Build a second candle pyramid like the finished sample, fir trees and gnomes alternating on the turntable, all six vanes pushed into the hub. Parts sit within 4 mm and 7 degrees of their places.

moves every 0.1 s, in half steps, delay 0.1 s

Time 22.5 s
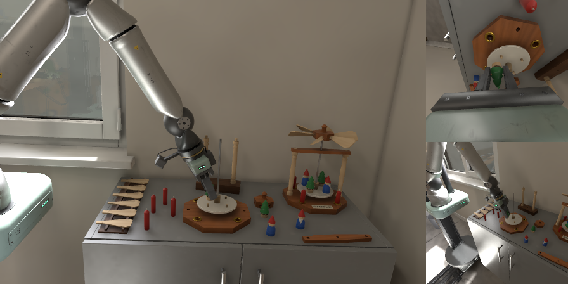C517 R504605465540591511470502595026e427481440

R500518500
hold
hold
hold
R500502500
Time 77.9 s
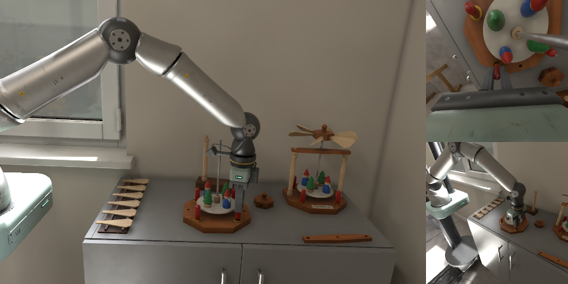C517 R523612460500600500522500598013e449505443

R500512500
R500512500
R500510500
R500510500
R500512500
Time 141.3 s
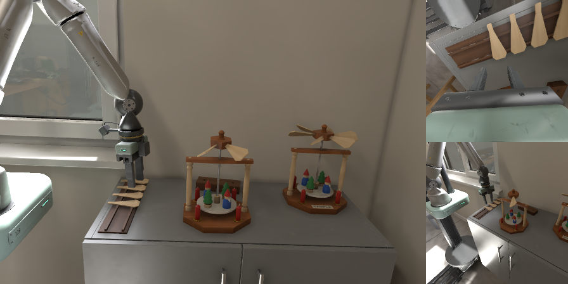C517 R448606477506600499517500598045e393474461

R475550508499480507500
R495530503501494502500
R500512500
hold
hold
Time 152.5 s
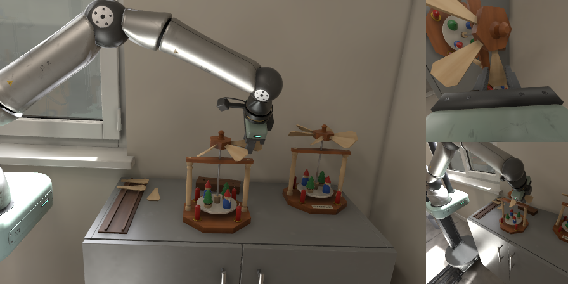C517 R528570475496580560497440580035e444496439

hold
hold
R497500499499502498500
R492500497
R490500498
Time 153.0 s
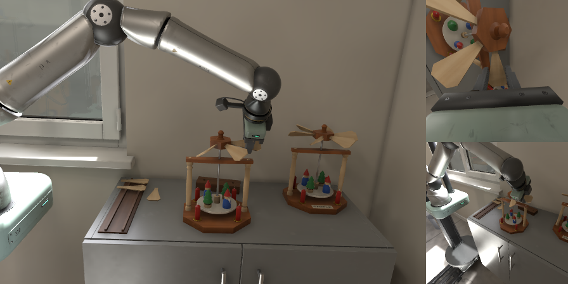C517 R527570474497580560498440580035e443495439

R493500499500504500500
R498500492500516500500
R501500484500530500500e476476505
R499498476500540500500e465468506
R496500473500546500500
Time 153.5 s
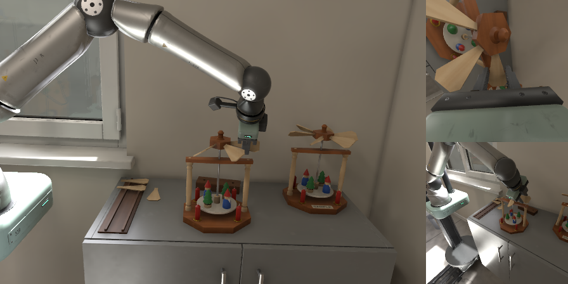C517 R526571472506580560511440579035e439491439

R495500471500550500500
R492500470500550500500
R487500473500550500500
R485500474500550500500
R484500477498550501500
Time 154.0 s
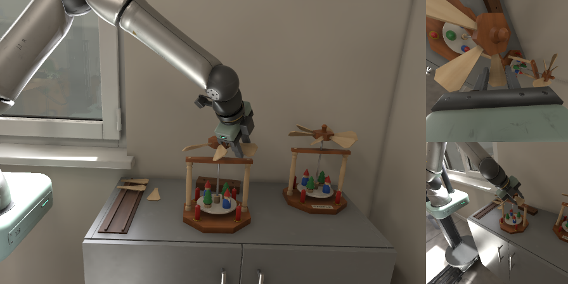C517 R524570464534579551546439565035e427480439

R482500477498548501500
R479498479499548498500
R478500482499550498500
R477500485500550500500e453486527
R475500485498550501500
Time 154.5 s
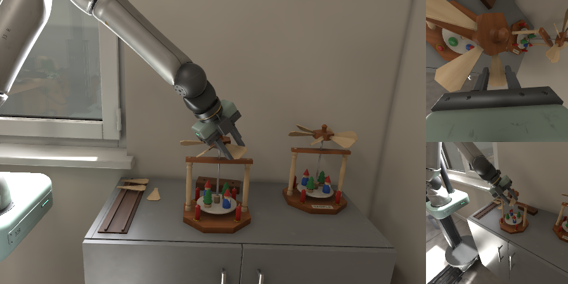C517 R518570458553579529571439536035e413473441

R472502489498550501500
R471502492500550500500
R471502494500550500500
R471502496498550501500
R471500501498550501500
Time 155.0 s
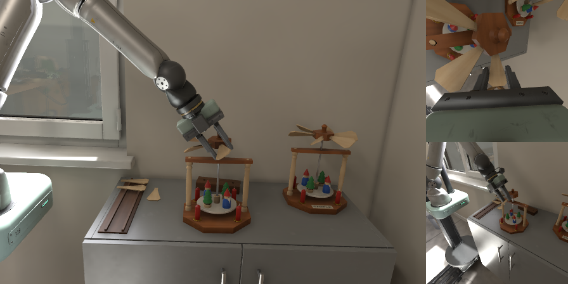C517 R510571455560580501580440500035e400474457

R471500505500550500500
R472498507500552500500
R473500509500552500500
R473500513500550500500
R473500513500550500500
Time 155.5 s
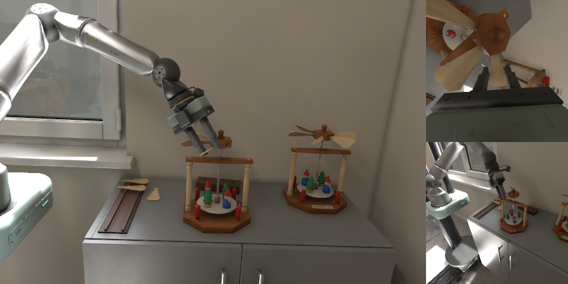C517 R502570457554580473571440462035e387496491

R476502514498550501500
R477502518500550500500
R478502519500550500500
R481502520500552500500
R485502523500550500500
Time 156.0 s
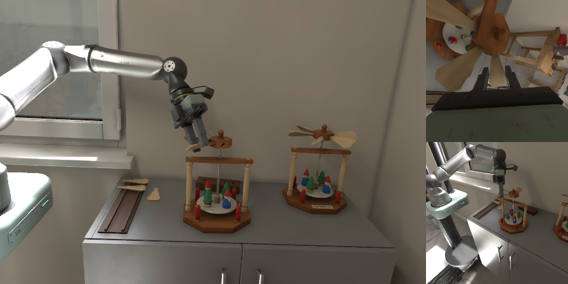C517 R495570462535580451545440434035e385521505

R485500525500550500500
R488500526500550500500
R491502527500548500500
R494502523501542502500
R495500518501534502500
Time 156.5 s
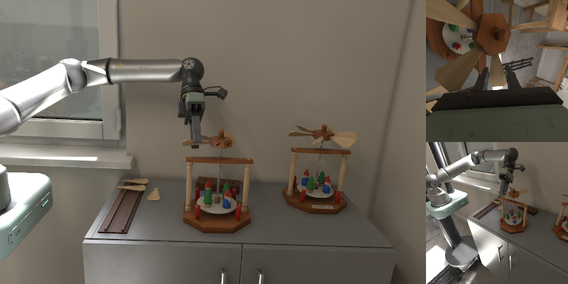C517 R492570469510579440510439421035e395532507

R498500510500518500500
hold
R500500500502500499500
hold
hold
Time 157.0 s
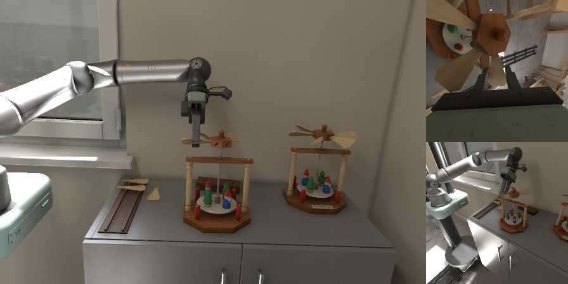C517 R492570471502580440501440420035e400534506

R500500500500500500510
hold
R500498500
R498488510
R494474523501496502500e496492500
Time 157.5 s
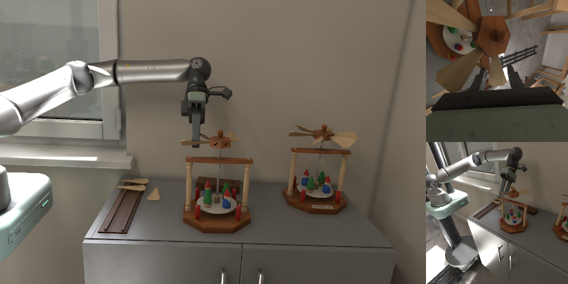C517 R492570471502580440501440420045e400534506

R470478535508480512500e468474502
R443494543516462523500e436452502
R426508545520452528500e420444499
R426518540521450530503e423444493
R433532537522448527500e432448489
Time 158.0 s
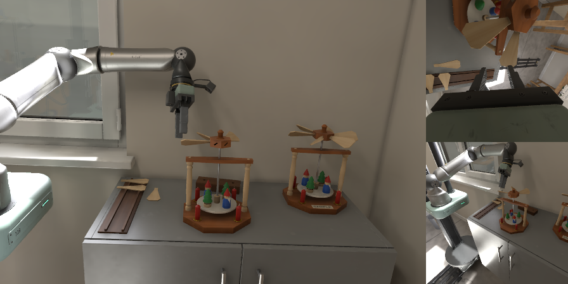C517 R479568482504587451535453419045e388524506

R444544532523446524500e441452484
R458560527521444521500
R470574521521442516500
R477582520520442515500
R478584519522442514500
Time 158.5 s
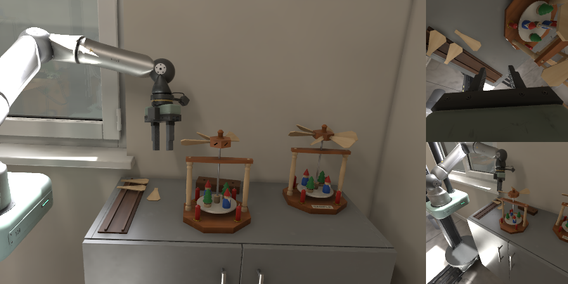C517 R466584489506596473580479444048e374512502

R480586519522440514503e515470481
R481586516522440514500e528474484
R481588516521444512500e541480484
R480584514519450511500e548488488
R486568509512466507500e540502496
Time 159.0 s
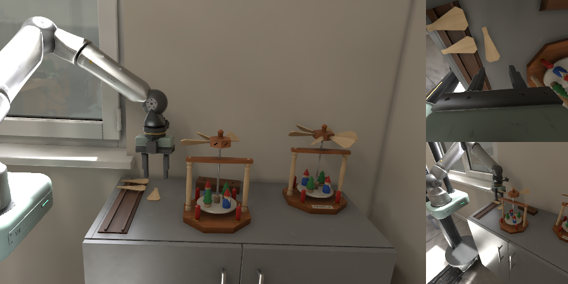C517 R460609494502600496600497493051e380504498

R495550504506484504500e529512504
R498528501
hold
hold
hold
R500514500
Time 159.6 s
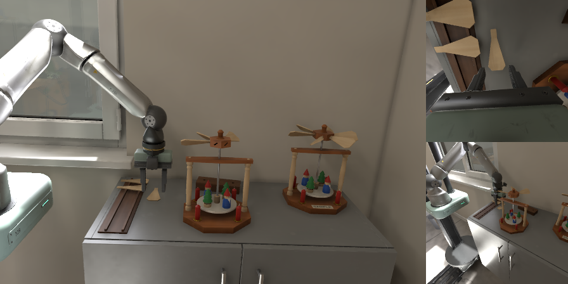C517 R459618495500600500600500505051e386506498

R500528500
R501532502
R500524500
R500516500
R500508500
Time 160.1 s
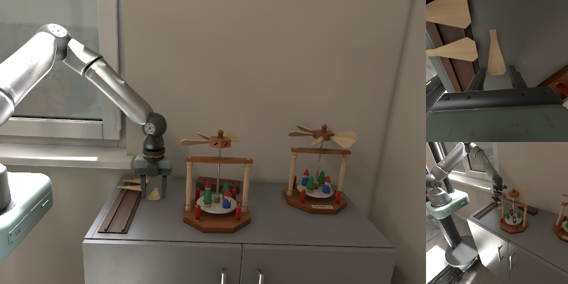C517 R459624495500600500600500505051e388509499

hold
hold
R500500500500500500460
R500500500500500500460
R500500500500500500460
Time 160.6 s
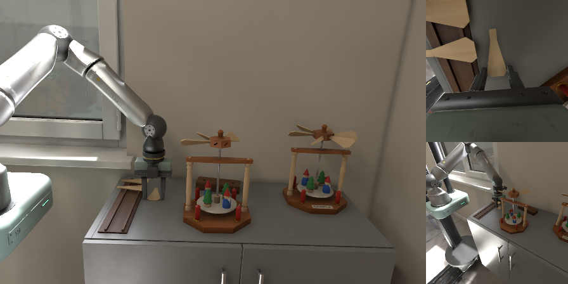C517 R459625495500600500600500505043e389510499

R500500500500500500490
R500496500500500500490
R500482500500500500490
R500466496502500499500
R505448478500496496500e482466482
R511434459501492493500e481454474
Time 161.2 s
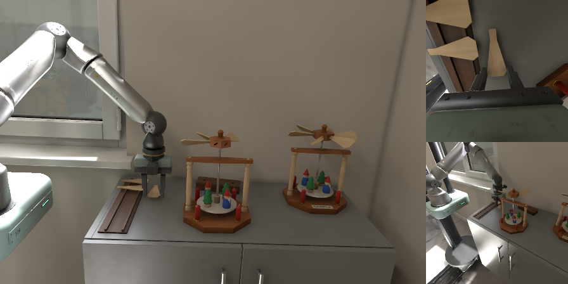C517 R459621495500600500600500505043e388507498

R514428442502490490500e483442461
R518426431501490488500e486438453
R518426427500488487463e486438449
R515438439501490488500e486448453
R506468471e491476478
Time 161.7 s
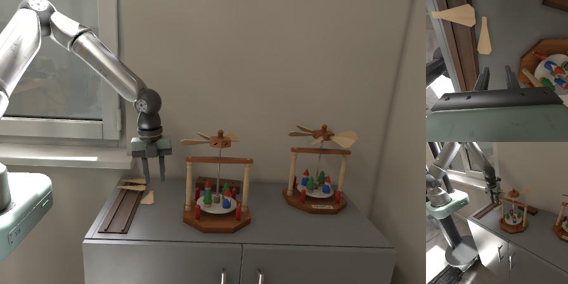C517 R463601479511599502598489514026e383491487

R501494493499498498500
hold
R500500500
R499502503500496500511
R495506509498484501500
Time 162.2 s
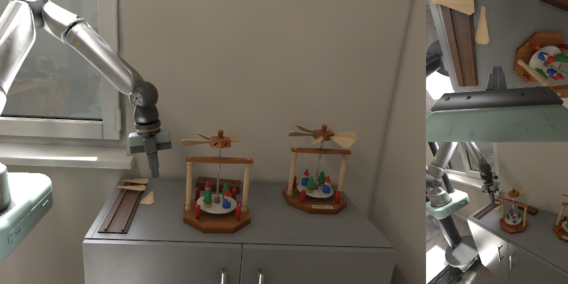C517 R464597475513599503598486517000e382488483

R493512517499468503530
R489518528498452505500
R487522533496442506540
R486526536495438504540e518502500
R485524534497438504532e517506503
